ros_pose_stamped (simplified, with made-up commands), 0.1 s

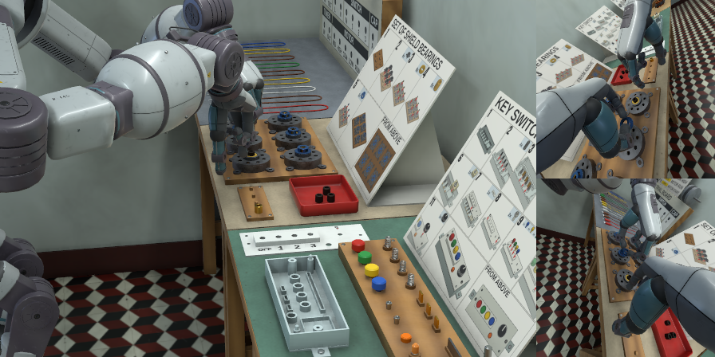R 488 -372 56, -3 -2 -100, 74 68 -3, 51, tips 22 9 153, 21 106 154, 9 55 92. L 564 -228 63, 1 -1 -100, -36 93 -1, 6, tips 24 -38 134, 27 -73 136, 9 -55 79. Base. Camera -86 -1877 707, 36 84 -40, 92 -40 -1
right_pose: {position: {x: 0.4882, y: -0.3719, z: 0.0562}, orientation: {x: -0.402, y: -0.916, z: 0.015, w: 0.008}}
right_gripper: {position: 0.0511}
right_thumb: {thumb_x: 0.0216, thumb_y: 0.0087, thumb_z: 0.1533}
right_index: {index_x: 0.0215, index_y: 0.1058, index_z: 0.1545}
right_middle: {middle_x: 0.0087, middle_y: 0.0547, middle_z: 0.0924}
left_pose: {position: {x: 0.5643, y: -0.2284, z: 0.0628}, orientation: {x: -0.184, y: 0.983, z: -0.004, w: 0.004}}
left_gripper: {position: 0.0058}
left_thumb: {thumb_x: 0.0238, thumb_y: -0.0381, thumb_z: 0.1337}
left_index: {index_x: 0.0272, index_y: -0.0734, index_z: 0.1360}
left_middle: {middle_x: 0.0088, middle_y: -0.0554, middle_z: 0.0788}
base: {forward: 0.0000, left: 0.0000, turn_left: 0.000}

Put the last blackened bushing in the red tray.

right_pose: {position: {x: 0.5045, y: -0.3599, z: 0.0672}, orientation: {x: -0.422, y: -0.907, z: 0.015, w: 0.008}}
right_gripper: {position: 0.0380}
right_thumb: {thumb_x: 0.0226, thumb_y: 0.0187, thumb_z: 0.1413}
right_index: {index_x: 0.0225, index_y: 0.0968, index_z: 0.1415}
right_middle: {middle_x: 0.0087, middle_y: 0.0547, middle_z: 0.0925}
left_pose: {position: {x: 0.5684, y: -0.1933, z: 0.0618}, orientation: {x: -0.184, y: 0.983, z: -0.001, w: 0.002}}
left_gripper: {position: 0.0000}
left_thumb: {thumb_x: 0.0258, thumb_y: -0.0471, thumb_z: 0.1297}
left_index: {index_x: 0.0282, index_y: -0.0654, index_z: 0.1320}
base: {forward: 0.0000, left: 0.0000, turn_left: -0.001}
